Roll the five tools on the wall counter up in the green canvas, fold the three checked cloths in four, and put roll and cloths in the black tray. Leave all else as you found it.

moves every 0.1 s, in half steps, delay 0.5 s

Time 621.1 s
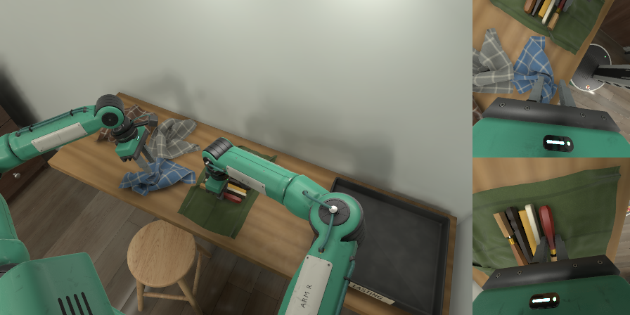C554 R487730386500600500457500410017e549648321 L434705396531594485488488401031e333670368

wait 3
R501498496
R499498496500502500510
R499498496500502500503
R501498496500500500495
hold
R501498497
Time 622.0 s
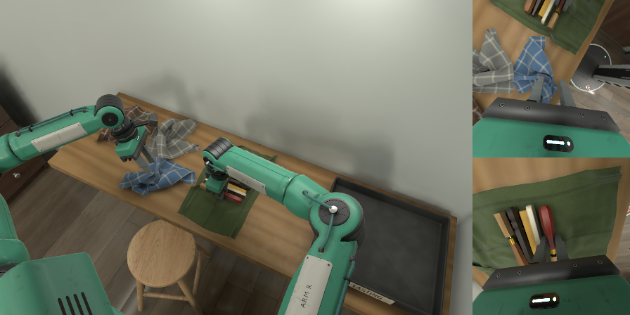C554 R487730386500600500457500410017e550648321 L434705396531594485488488401031e333670368

hold
hold
R501486497
R501474497
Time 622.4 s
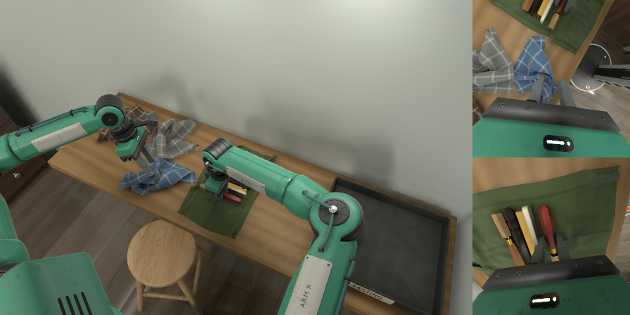C554 R487730385500600499457500410022e549648321 L434705396531594485488488401031e333670368

R501462497
R501458497e497476497
R504468505
R507484514
R521494541
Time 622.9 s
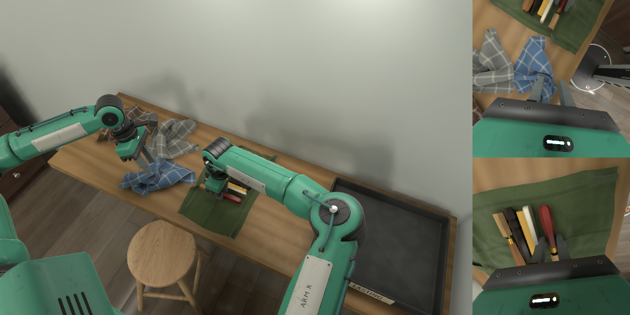C554 R487729385500600499457500410022e550648321 L434705396531594485488488401031e333670368

R535496564500500500503
R540498571
R536500566502500499503
R525504546
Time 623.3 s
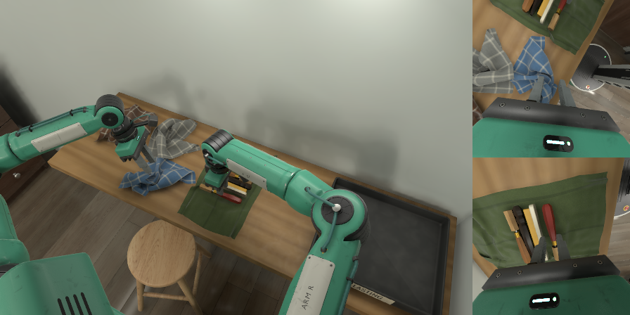C554 R487722386500600499457500410022e550643320 L434705396531594485488488401031e333670368

R512510521
R506520506
R504526501
R503524501
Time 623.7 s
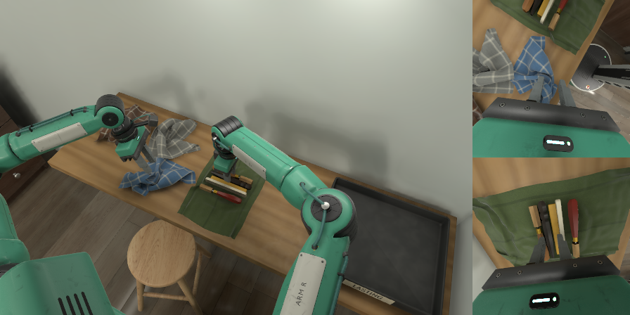C554 R494722400500600499457499410027e546647323 L434705396531594485488488401031e333670368

R503518501
R501512502
R501514497
R502508499
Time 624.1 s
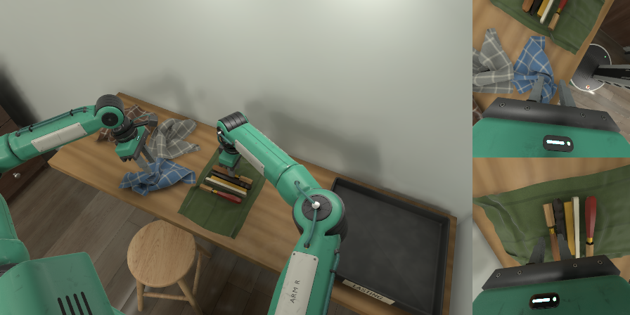C554 R496725405500600500457500410026e542650325 L434705396531594485488488401031e333670368

R502502499
R502500499
hold
hold
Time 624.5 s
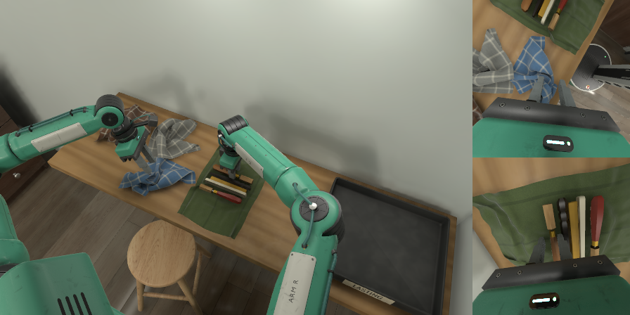C554 R497729406500600500457500410026e541654326 L434705396531594485488488401031e333670368

hold
hold
R501498497500500500495
R501498496
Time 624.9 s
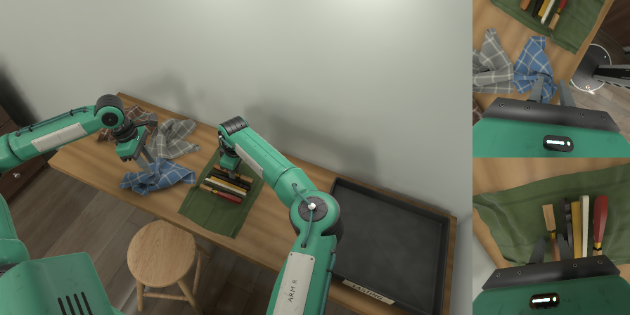C554 R497730406501600500457500410026e541654326 L434705396531594485488488401031e333670368

R501498496500500500495
hold
R501496497501500502495
hold
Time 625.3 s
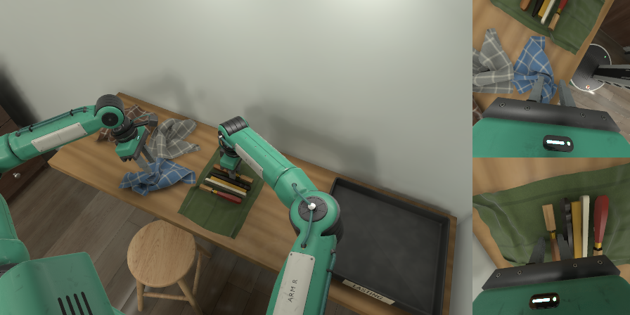C554 R497730406501600500457500410023e541654326 L434705396531594485488488401031e333670368

R499498496500500500495
hold
hold
hold
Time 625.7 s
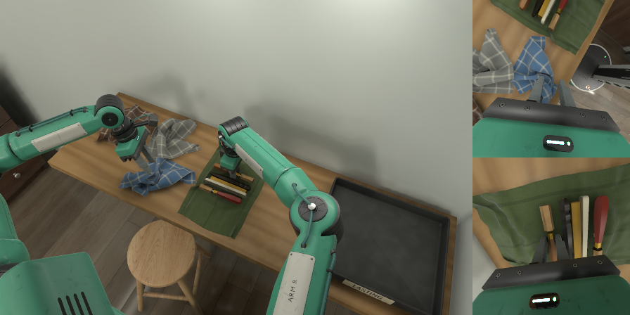C554 R497730406501600500457500410016e541654326 L434705396531594485488488401031e333670368

hold
R501498496
hold
hold
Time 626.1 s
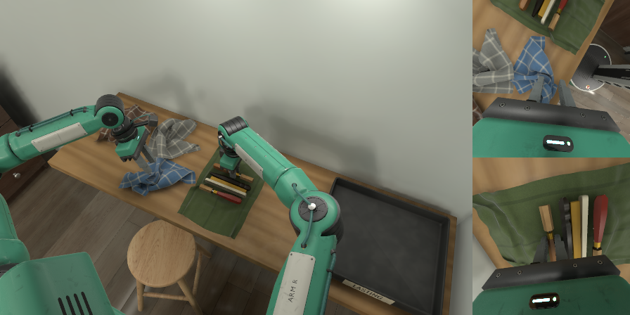C554 R497730406500600500457500410015e541654326 L434705396531594485488488401031e333670368

hold
R501488497
R501478497
R501470497
R501466496
R500470494
R496480489
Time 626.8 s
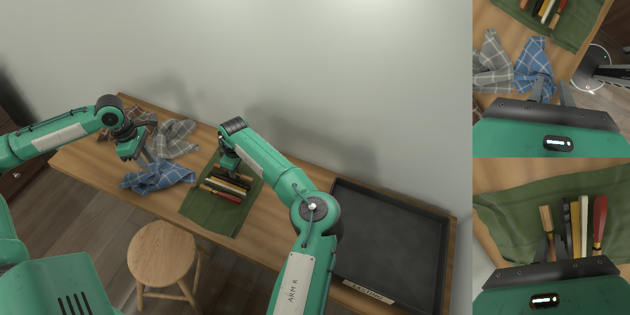C554 R497730406500600500457500410015e541654326 L434705396531594485488488401031e333670368

R488488472
R481488458
R480490456
R485496463
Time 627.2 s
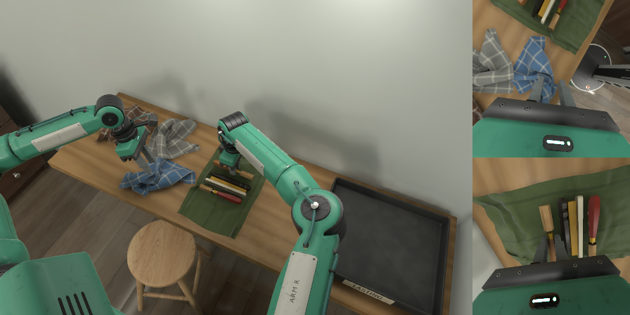C554 R497724406500600500457500410015e542651325 L434705396531594485488488401031e333670368

R489504474
R495510485e498500501
R497510491
R498506494
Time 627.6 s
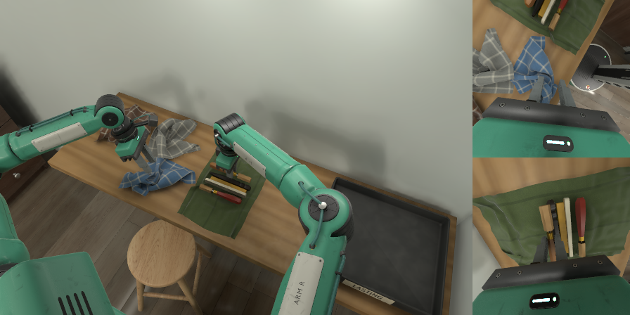C554 R494721400501600500457500410015e545648324 L434705396531594485488488401031e333670368

R501502496
hold
hold
hold
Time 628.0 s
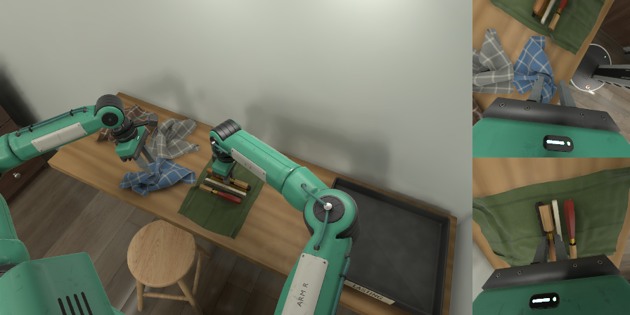C554 R492723395500600500457500410015e547647322 L434705396531594485488488401031e333670368

hold
R501500497
R501502496
R501504496
R501504496
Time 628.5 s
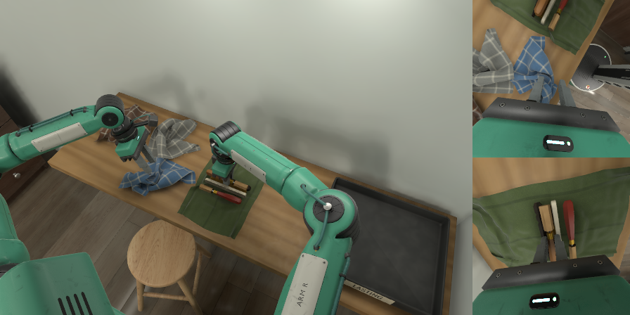C554 R492724395500600500457500410015e547647322 L434705396531594485488488401031e333670368

hold
R499502498
R499502498
R501502496
hold
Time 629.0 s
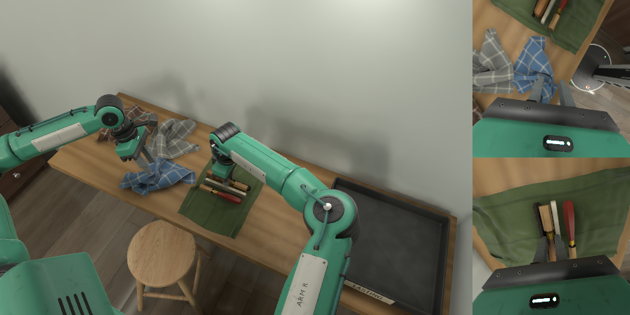C554 R492725395500600500457500410015e547647322 L434705396531594485488488401031e333670368

hold
hold
hold
hold
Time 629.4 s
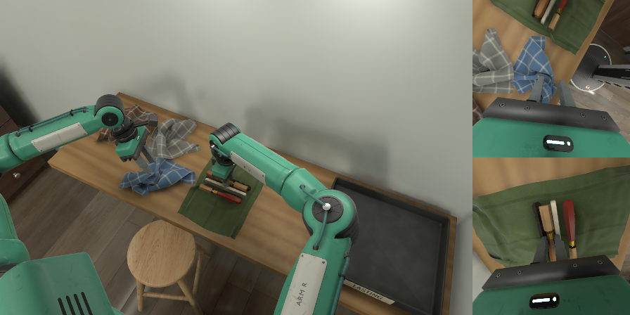C554 R491726395500600500457500410015e546648323 L434705396531594485488488401031e333670368

R499498498500500500507
hold
R501498497500500500510
R501498497501500502504
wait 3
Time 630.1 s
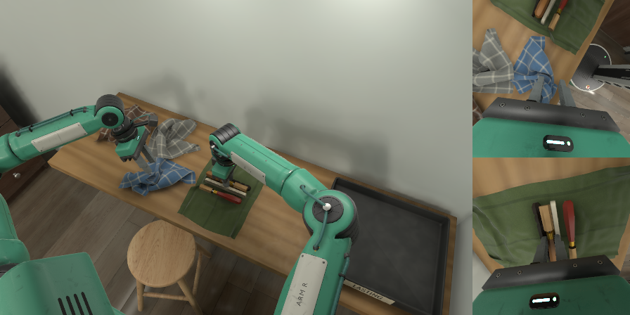C554 R491726395500600500457500410015e547648323 L434705396531594485488488401031e333670368

hold
hold
R501492497 L501498497503502501500
R501484497 L502500495503504503500
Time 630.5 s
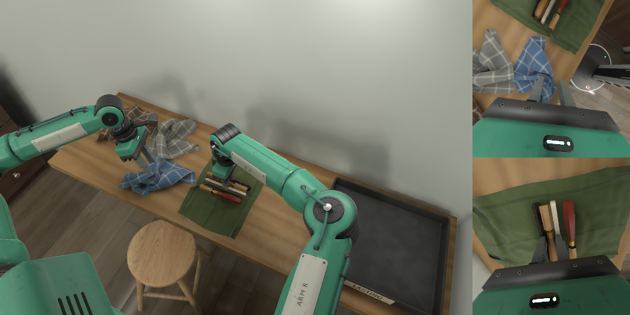C554 R491726395500600500457500410019e547648323 L434705396531594485488488401031e333670368

R501474497 L507502489504506505500
R501470496 L509504484506508506500
R501470497 L514508480507508508500
R502472495502500499503 L519510474507510508500
R506476481 L527512467508512510500
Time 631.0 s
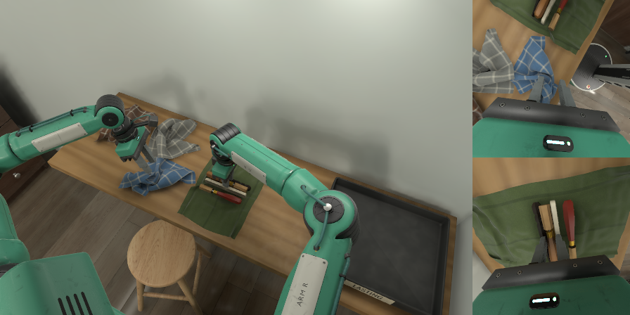C554 R491725395500600500457500410019e547648322 L434705396530594486487489401031e333670368

R511480460500500500504 L532512459510516511500
R519480432 L542516449511518513500e551500531
R523482409500500500504 L547518441512518515500e559498534
R522488401 L548520443511518513500
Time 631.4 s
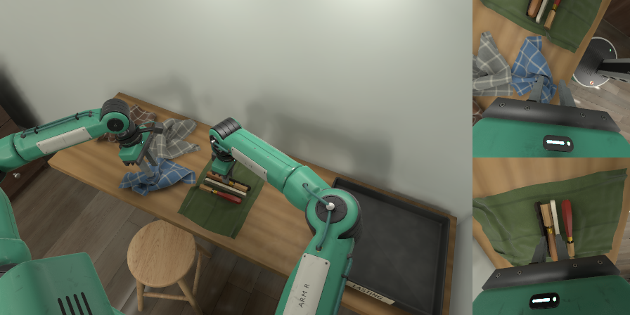C554 R491719395500600500457500410019e547645322 L436707393525596488482492402031e335670369

R515494404 L544524451509518514500
R505506411e539484467 L537532460507514513500
R497518418e526494478 L531534468505510509500
R492528429e520502485 L525534474505508507500
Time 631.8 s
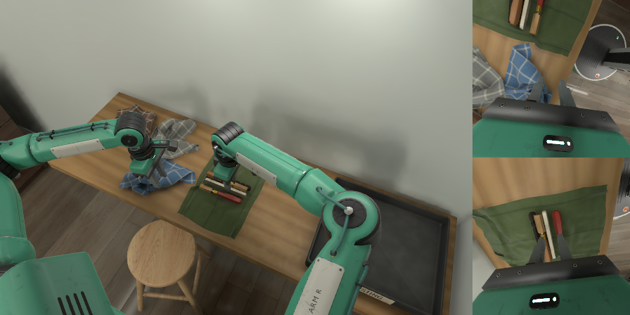C554 R495715382500600501457501410031e557639315 L445711383514599493470498405031e346670376

R489532438e514508491 L521532480505506507500
R492528452e508510497 L515526488502504506500
R493522468e504510501 L510518492501502504500
R496512482e501508502 L504510494501502502500
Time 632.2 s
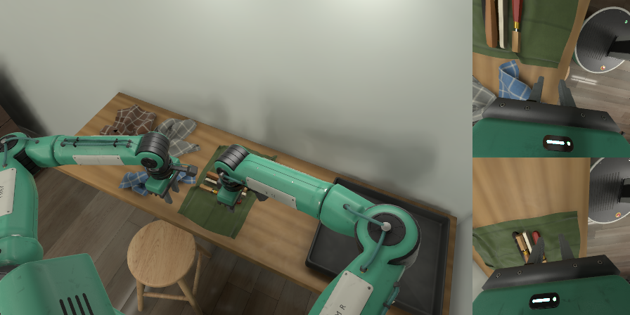C554 R497716364500600501457501410031e566635307 L453717374505600498460500408031e358672381

hold
hold
hold
hold
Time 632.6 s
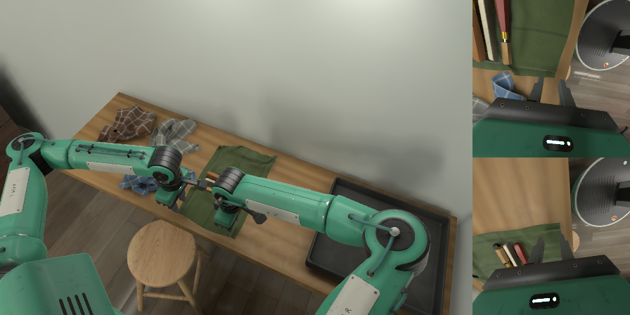C554 R495722354500600500457500410031e568636306 L456723372501600499457500410031e364674383

hold
R502508499 L503506503
R504518501 L505516509
R507526502 L506526511
R507528502 L505528509
R504524501 L504524505
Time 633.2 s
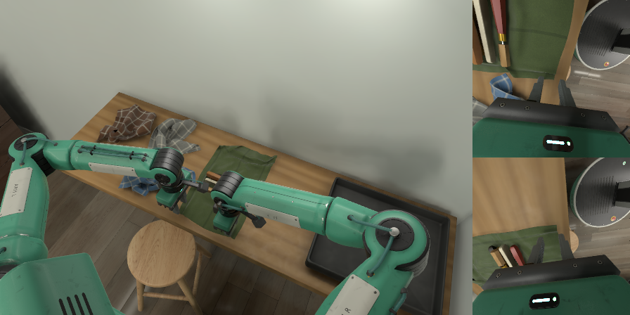C554 R495723353500600500457500410031e568636306 L456724372500600500456500410031e364675383

R502520499 L502520499
R501514497 L501514497
R499510498 L499510498502500499497
R499504498 L499504498502500499496
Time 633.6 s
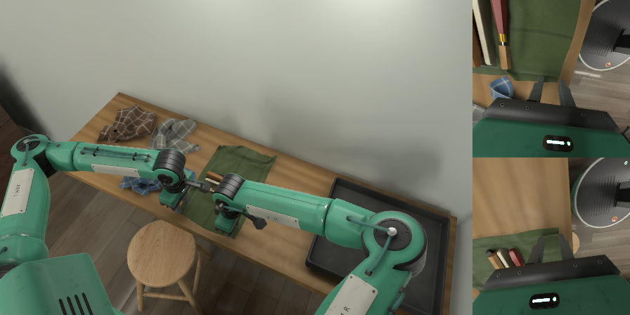C554 R496727354500600500457500410031e569638306 L457728374500600499456500410031e364676383

L499502498500500500490
R501502497 L499502498500500500503
hold
hold
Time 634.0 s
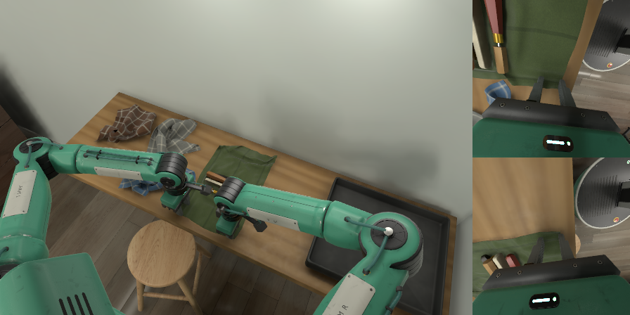C554 R496731354500600500457500410031e569641307 L457732374500600500456500410031e365678383

hold
hold
hold
R502502499500500500495 L502502499501500502495
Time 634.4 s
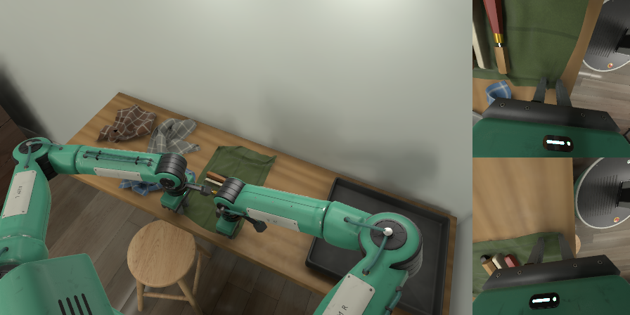C554 R496732354500600500457500410030e569641307 L457732374501600500456500410029e364679383

R503502501 L503502501
R503502503500500500495 L503502503500500500495
R504502505500500500495 L502502506500500500495
R503502503500500500495 L502502506500500500495
R503502503500500500495 L503502503500500500495
R503502503500500500495 L503502503500500500495
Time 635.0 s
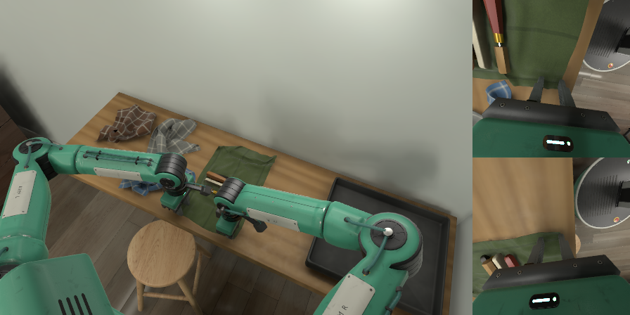C554 R496732354500600500457500410026e569642307 L458732374500600500456500410025e365679383

R503502503500500500495 L503502503500500500495
R503502503502500499496 L503502503500500500496
R503502503 L503502503
R503502503500500500497 L501502504502500499497
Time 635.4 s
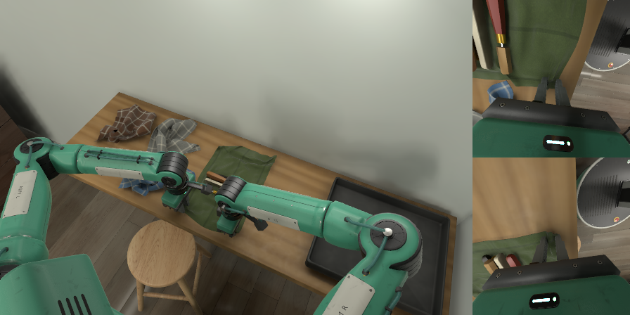C554 R496732355500600500457500410016e569642307 L458732375500600500456500410015e365679383

R503502503 L501502504
L501502502500500500497
hold
R501502497500500500497
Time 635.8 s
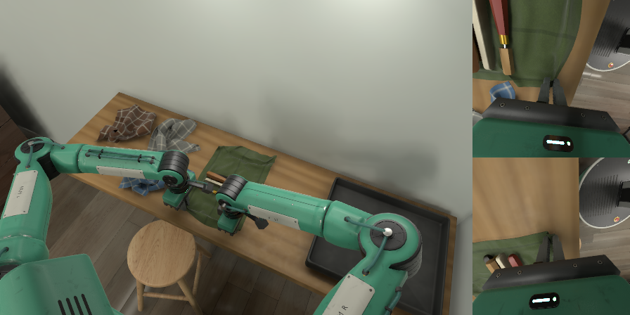C554 R497732356500600500457500410008e569642307 L458732376500600500456500410008e366679383

L500502500500500500504
hold
R501502497500500500504
hold
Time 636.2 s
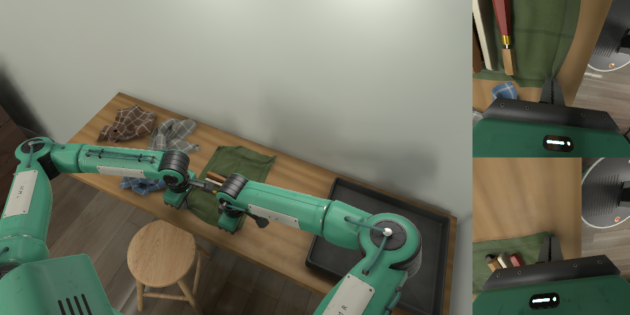C554 R497732357500600500457500410003e569642307 L459732377500600500456500410003e366679383

R502494499 L500492500
R503482501 L500482500
R504468505 L501468502
R505456509 L503456501
R508452512500500500500e498476494 L505452507
R509454514496500501500 L507454513497500503500
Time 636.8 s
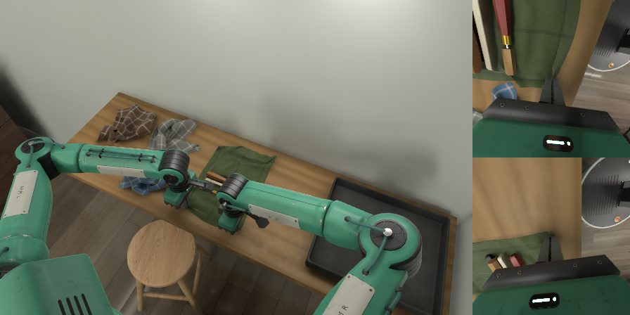C554 R497732357500600500457500410003e569642307 L459732377500600500456500410003e366679383

R511456519494500502500 L510456518495500504500
R512460523494500502500 L512458523495500504500
R516466526494500502500 L514464527494500502500
R516472526492500503500 L514472527492500503500
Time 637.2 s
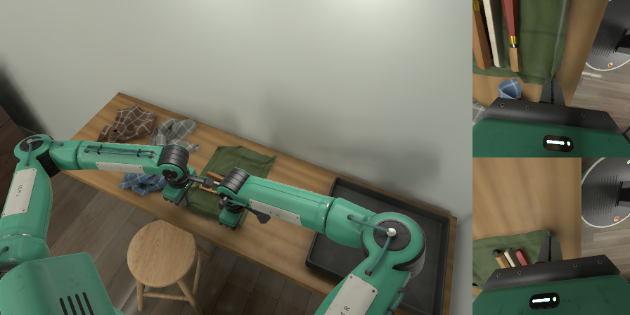C554 R498725359500600500457500410003e569638306 L459725378501600500456500410003e366675384

R517476530493500505500 L518476532493498505500
R519480536493500505500 L519478536493500505500
R522484539492500503500 L520482538493500505500
R520488538492500503500 L520488540492500503500e536490506
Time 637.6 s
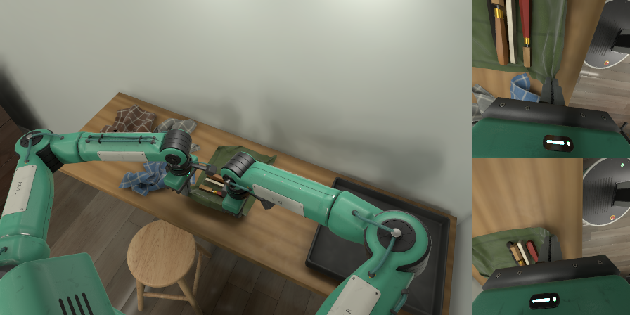C554 R500716363498600496457496410003e568636306 L461717383498600496456496410003e370672385

R520492538491500505500 L520494540493500505500e536488506
R519498536489500506500 L519498536491500505500
R519506531489500504500 L518504532489500506500
R516508528491500503500 L516506528491500503500
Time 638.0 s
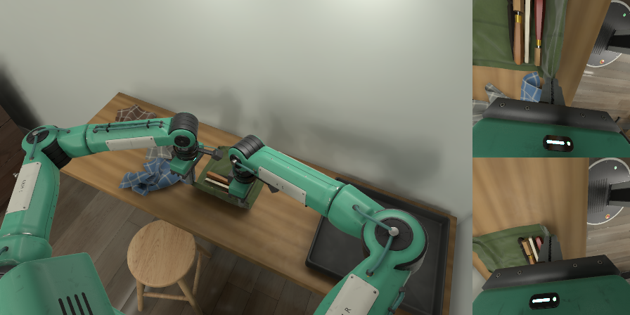C554 R504712370496600491457490410003e568637307 L464713389496600491457490410003e375670386

R511508519493500505500 L509508520493500505500
R508506512 L507506514495500504500e522492501
R506502504498500501500
R502500499 L502498499
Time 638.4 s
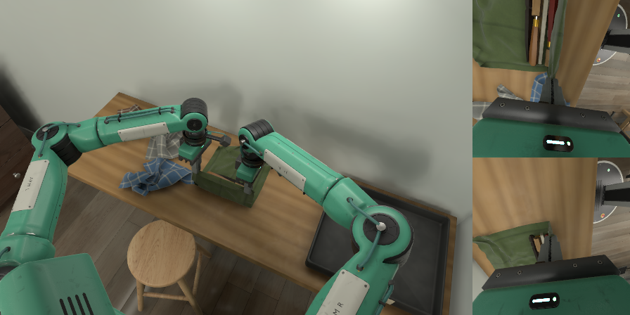C554 R508711379492598483458481411003e563642312 L469711398492598483457482412003e384668388

hold
hold
hold
R503502501498500501500 L503502501498500501500
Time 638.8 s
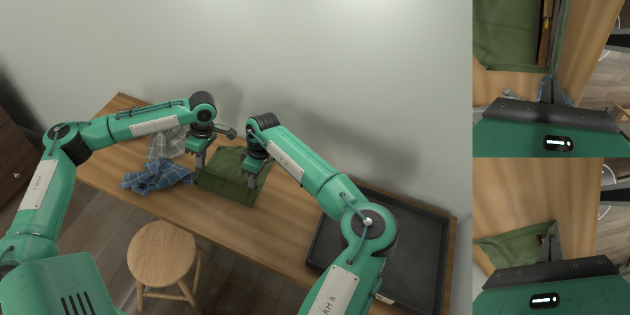C554 R510712384489597479458476412003e561644314 L471713403490597478458476413003e387668388

R504506505494500502500 L505504507494500502500
R508510510491500505500 L506510511491500505500e528500501
R509514514489500506500 L507514514489500506500e537494502
R509516514487500507500 L509516514487500507500e536494500
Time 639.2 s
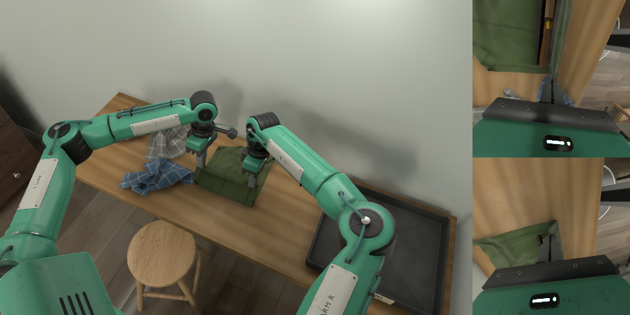C554 R510712384490597478458476413003e560645314 L471713403490597478458476413003e388667388

R508518510487500505500 L508516512487500507500e535496498
R506516511487500505500 L506518511487500507500e542498500
R505516509486500507500 L506516511486500507500e541500496
R505522507484500508500 L505520509484500508500e547504496
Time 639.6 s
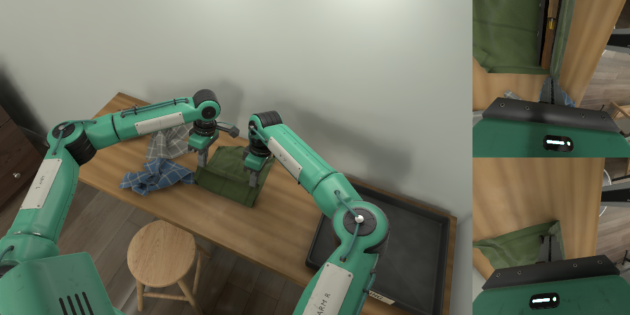C554 R511714386487596474459471414003e559647316 L472715405488596474458471414003e390668388

R506520504484500508500 L505520507486500507500e550508497
R505520502487500507500 L503518503488500508500e545512495
R503516501491500503500 L503516501491500505500e537512496
R501514497492500503500 L500514500493500505500e530508496
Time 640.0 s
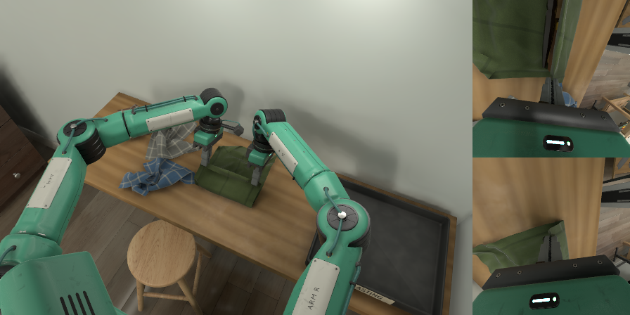C554 R513718389483592464460461417003e553652320 L474719408483592464460460417003e397666388

R501508496 L499508498e520504497
R501502497498500501500 L499502498498500501500e516498498
hold
hold
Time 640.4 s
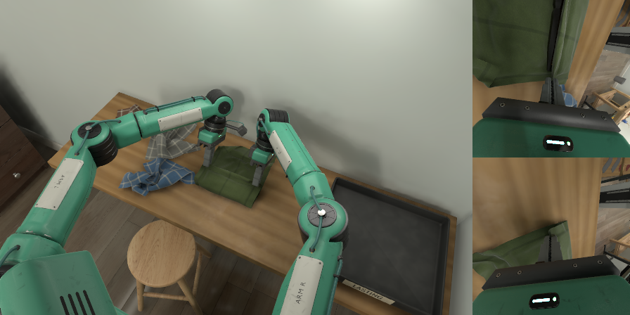C554 R514723391478587455463450422003e545660324 L475723410478587455462450422003e405667387

hold
L501498497
hold
hold
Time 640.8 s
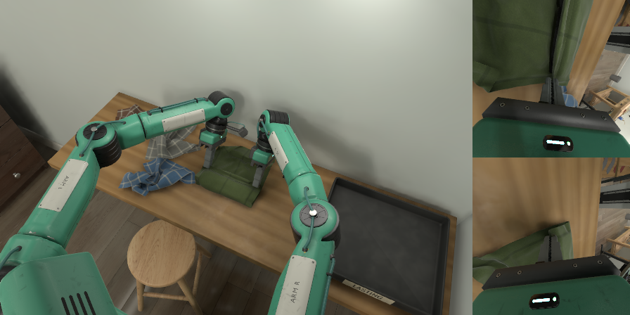C554 R514724392477585452463447424003e542663326 L475725410477585452463447424003e408668387

R502498493
hold
R501498496
hold
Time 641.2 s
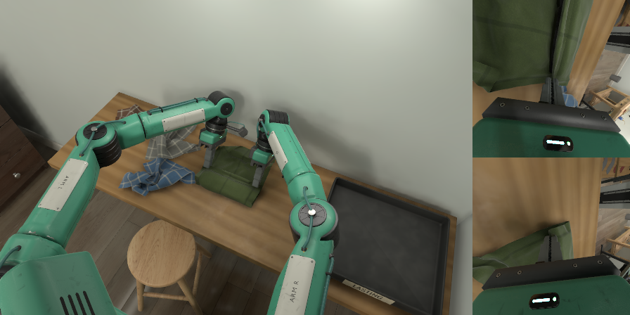C554 R514725392477585452463447424003e541663326 L475725410477585452463447424003e408667387

hold
hold
R501500497500500500510 L500498500500500500510
R502500499500500500508 L501500502500500500508
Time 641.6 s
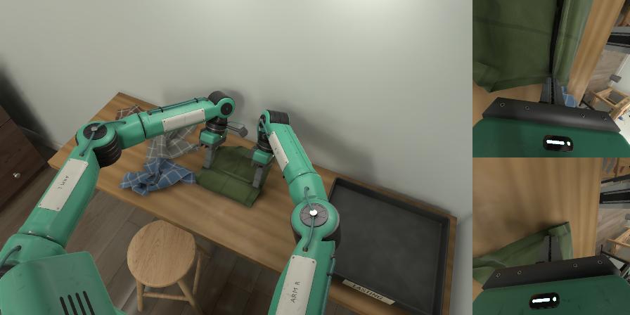C554 R514724391477585452463447424003e542663326 L475725410477585452463447424003e408667387

R502500499 L503500501
R502500499500500500505 L503500501500500500505
R502500499 L503500501
R502500499 L502500499
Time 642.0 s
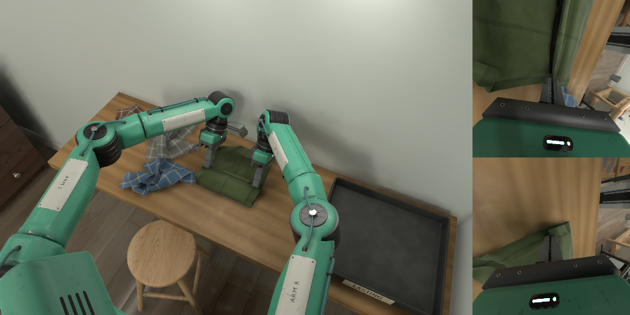C554 R514725391477585452463447424005e542663326 L475725410477585452463447424003e408667387

R501500497
hold
hold
hold
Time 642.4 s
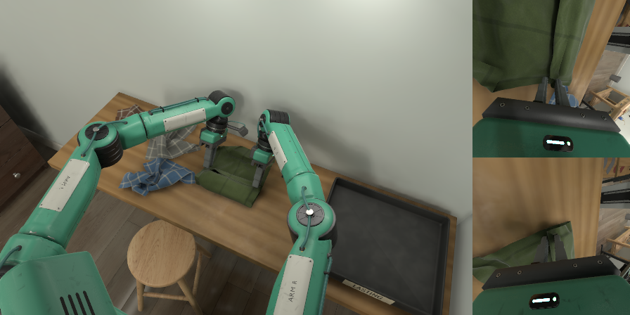C554 R514725392477585452463447424016e540663326 L475726411478585452463447424016e409668387

hold
R503488501502500499500 L503490503502500499500
R507478508504500499503 L505480509504500499503
R509470514508500497503 L510470516508500497500
R510468518511500496500 L511466519509500497500
R514474521514500493500 L512472521513496495500
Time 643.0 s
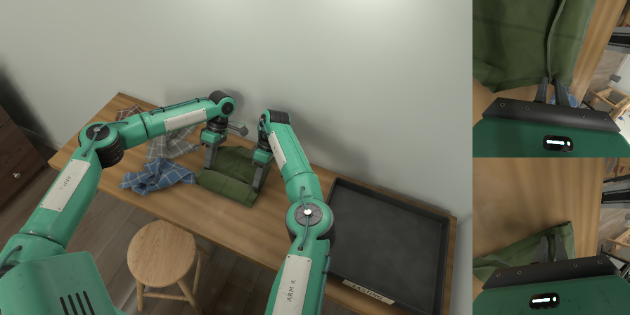C554 R515725393477585452463447424016e539664327 L475726412477585452463447424016e410668387

R515488524520500491500 L512484521517492494500
R515498524526500489500 L512494521520488491500
R516500526529500486503 L514496521524488490500
R516500526529500486500 L515496520525486491500
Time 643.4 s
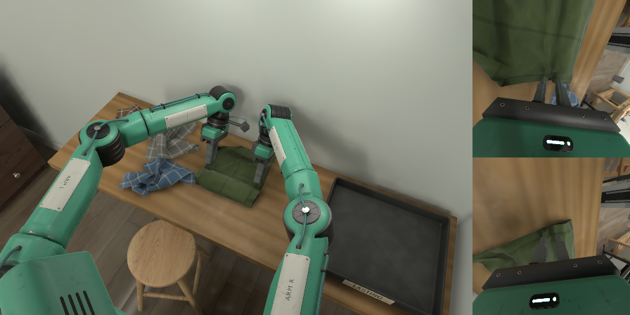C554 R516721395479587455462450422019e538662327 L477722414479587455462450422019e411666387

R514500527529500486500 L517494519525486491503e494486502
R516498528531500485500e519478489 L517496519525486491500
R516498528531500485503e518476490 L517496517524486490500
R516494528530500488500 L518496515524486490500
